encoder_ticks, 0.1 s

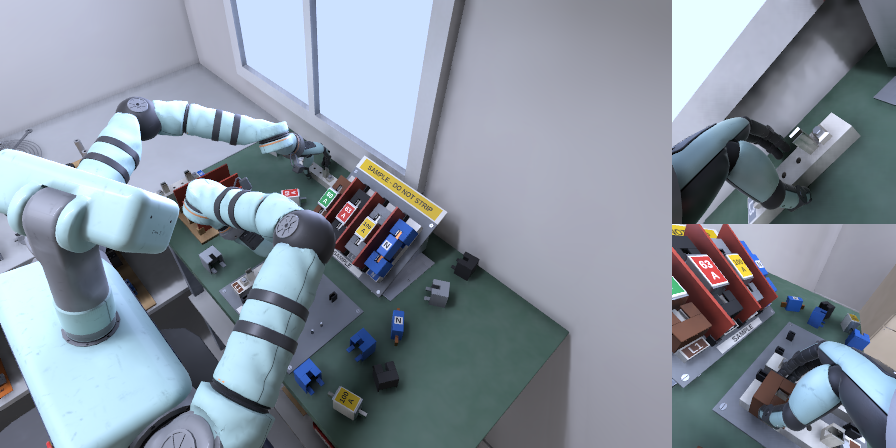R joints 127 8 -93 90 -132 131 -26, 430 85 55, 42 10 -90, 3 -99 -10, 33, tips 14 15 104, 18 61 105, 3 61 105. L joints 102 65 -96 86 -131 50 -131, 695 259 23, 12 0 -99, -99 -1 -12, 46, tips 12 -10 105, 18 -69 106, 4 -69 105. Torso joints 155. Base. Camera 144 -422 803, 44 49 -76, 74 -67 0
3499,2139,993,3070,552,3535,1751,33,14,15,104,18,61,105,3,61,105,3209,2793,953,3023,559,2615,563,46,12,-10,105,18,-69,106,4,-69,105,155,0,0,2048

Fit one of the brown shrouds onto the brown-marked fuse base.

3498,2140,993,3070,552,3535,1751,18,14,29,102,18,52,103,4,58,104,3209,2793,953,3023,559,2615,563,46,12,-10,105,18,-69,106,4,-69,105,155,0,0,2048
